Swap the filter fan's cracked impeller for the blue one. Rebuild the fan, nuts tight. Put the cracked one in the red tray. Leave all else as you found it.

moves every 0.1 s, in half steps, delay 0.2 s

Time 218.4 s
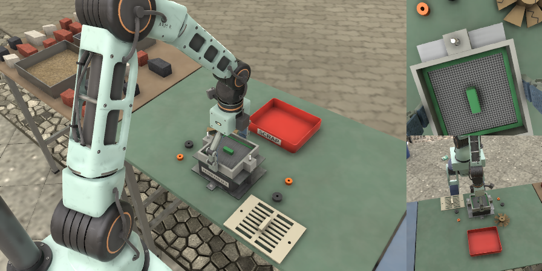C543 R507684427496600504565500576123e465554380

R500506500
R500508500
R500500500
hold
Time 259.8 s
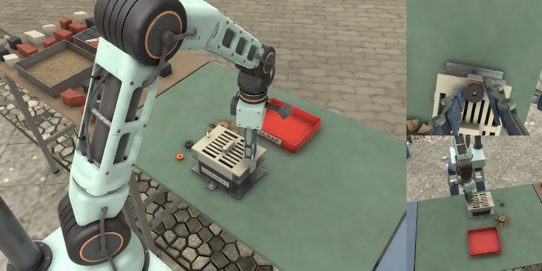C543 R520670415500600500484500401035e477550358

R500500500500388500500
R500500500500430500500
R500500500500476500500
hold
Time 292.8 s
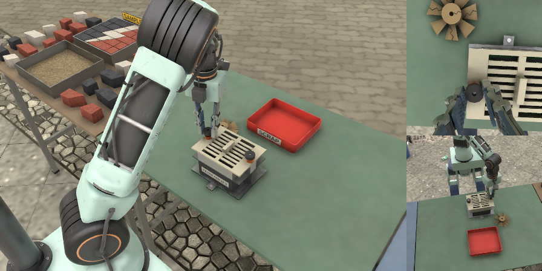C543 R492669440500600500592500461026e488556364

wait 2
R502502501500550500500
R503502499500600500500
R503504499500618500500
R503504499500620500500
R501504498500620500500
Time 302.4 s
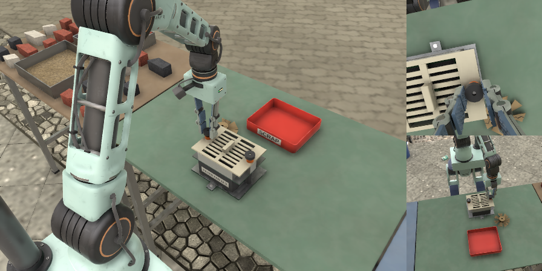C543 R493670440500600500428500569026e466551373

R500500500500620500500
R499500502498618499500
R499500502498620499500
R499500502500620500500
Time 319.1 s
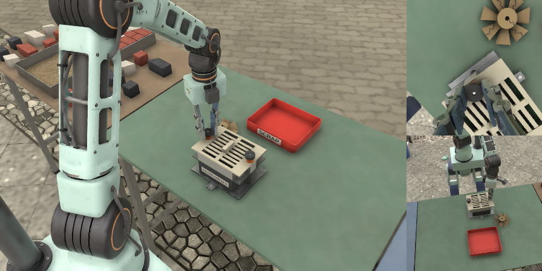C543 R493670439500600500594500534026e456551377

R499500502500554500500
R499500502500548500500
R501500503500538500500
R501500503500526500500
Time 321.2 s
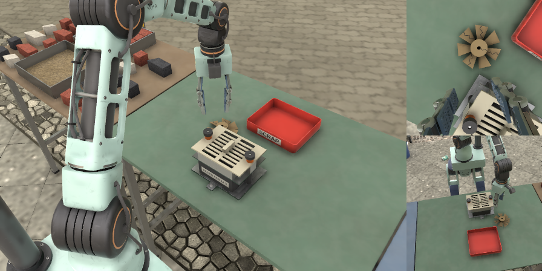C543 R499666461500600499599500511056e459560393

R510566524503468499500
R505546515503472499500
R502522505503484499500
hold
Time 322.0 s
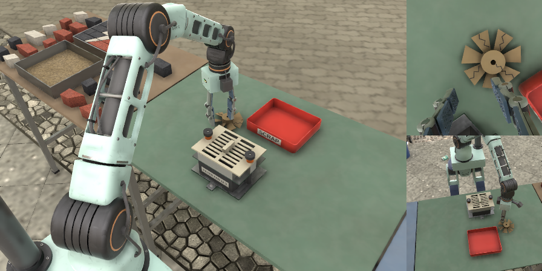C543 R503686472500600500590500543056e466574405

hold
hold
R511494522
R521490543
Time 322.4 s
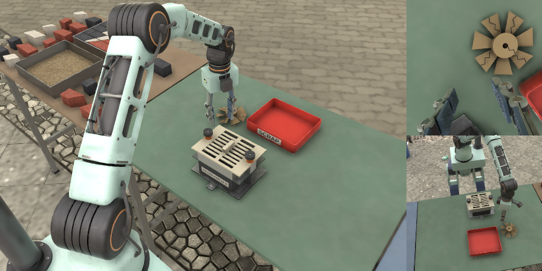C543 R503686472500600500590500543056e466574405

R531490561
R533496566
R527516555
R518540535
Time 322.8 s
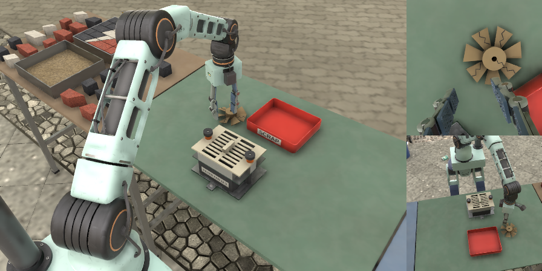C543 R507684481500600500590500543056e469581409

R509544519
R503536508
R500520500
hold
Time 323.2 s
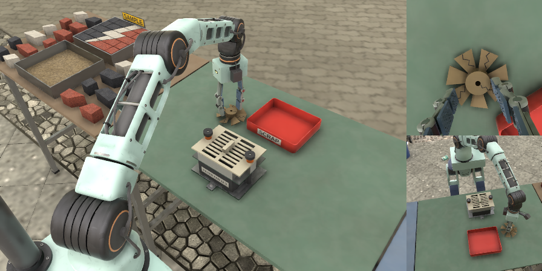C543 R511690489500600499590500543056e473594416

hold
R499498502502500501476
hold
hold
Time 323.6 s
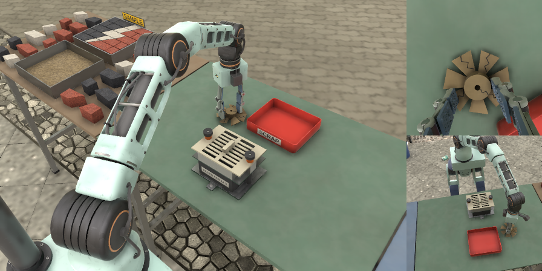C543 R511693489500600500590500543056e473595416

hold
hold
hold
hold
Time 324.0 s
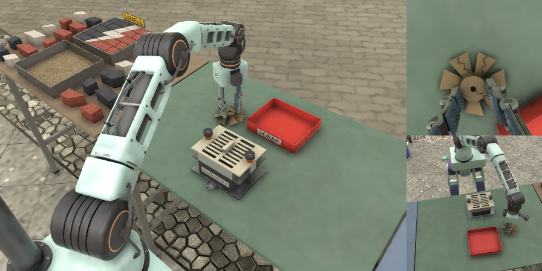C543 R511693490500600501590500543039e473595416

R501502498500500500490
hold
hold
hold
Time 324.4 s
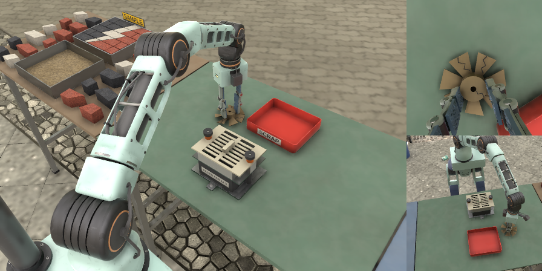C543 R511693489500600501590500543038e473594416

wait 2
R502476501
R505450498
R511432494
R522436488
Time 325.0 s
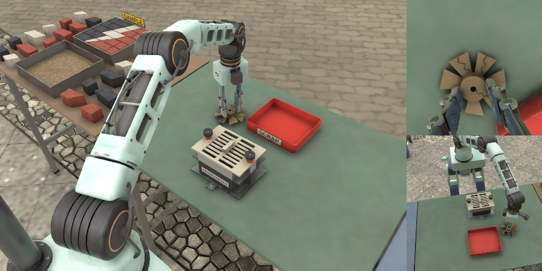C543 R512689489500600501590500543038e473594415

R547454476
R572472463
R592492449
R603504445
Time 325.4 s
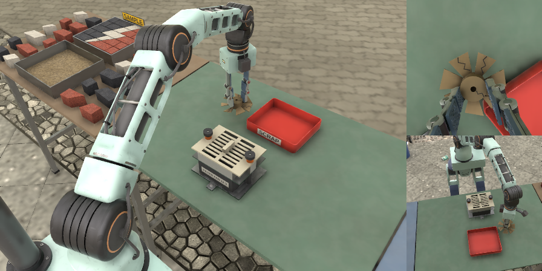C543 R519678485500600501590500543038e475589412

R605510444
R602512447
R589510452
R573508461
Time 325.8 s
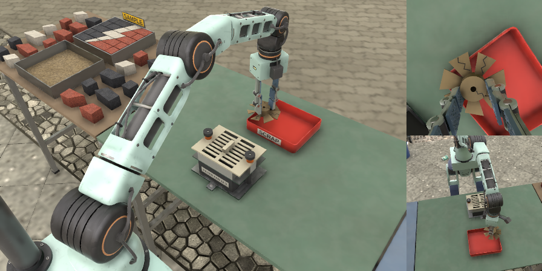C543 R541678474499600501590500543038e486590407

R553504472
R536504480
R519502491
hold
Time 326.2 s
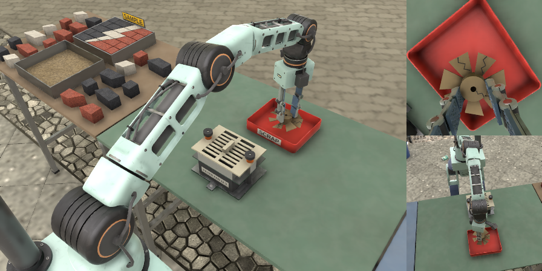C543 R556680466499600501591500542038e495595404

hold
hold
R500526500
R499552502
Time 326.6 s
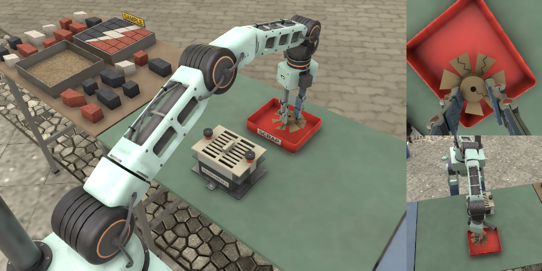C543 R557680465500600501591500542038e497596403

R497558501
R499542502
R500524500
R500510500500500500518
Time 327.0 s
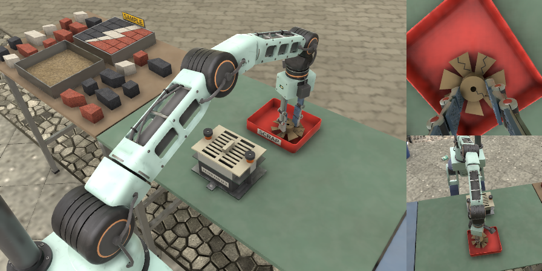C543 R557690465500600500591500542038e497599404

hold
hold
hold
hold
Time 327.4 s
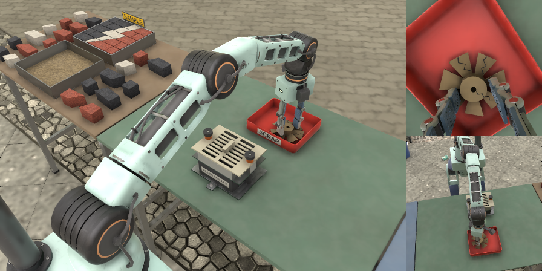C543 R557692465500600500591500543056e497601405

hold
R498474499
R496446494500500500524
R485416483
R473402471
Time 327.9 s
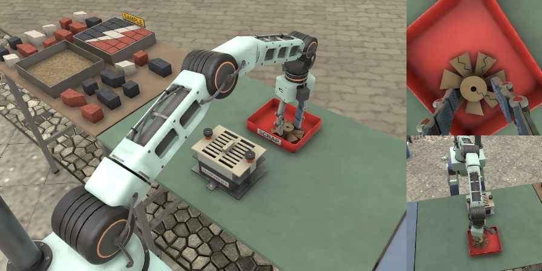C543 R557690465500600500591500542056e497599405

R463398459
R456406449
R456422449
R462436456497502501500
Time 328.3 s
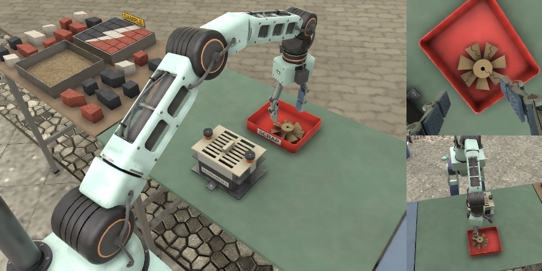C543 R552670459500600501590499543080e490582399

R472454469
R481472479
R490490487
hold
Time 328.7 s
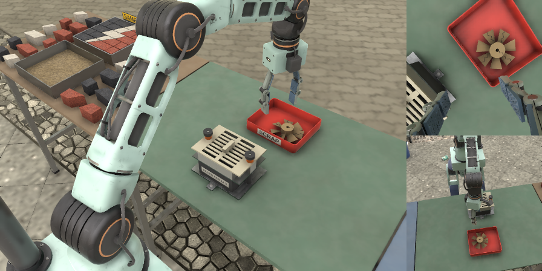C543 R543656450500600501591499542080e482567390

hold
hold
hold
hold
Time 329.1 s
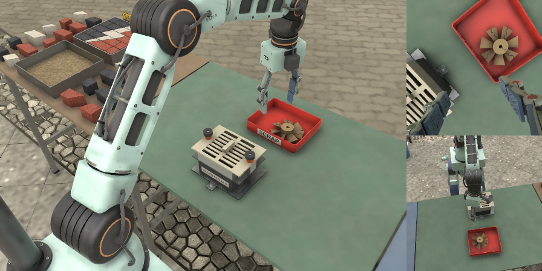C543 R542654448500600500591500542080e481566389

hold
hold
hold
hold
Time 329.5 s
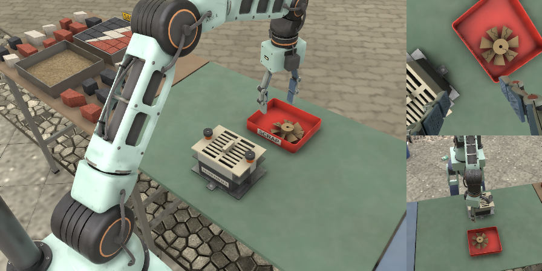C543 R542655448500600500591500542080e481566389

hold
hold
hold
hold
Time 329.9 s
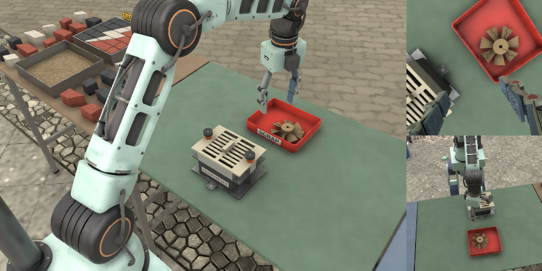C543 R542655448500600500591500542080e481566389

done
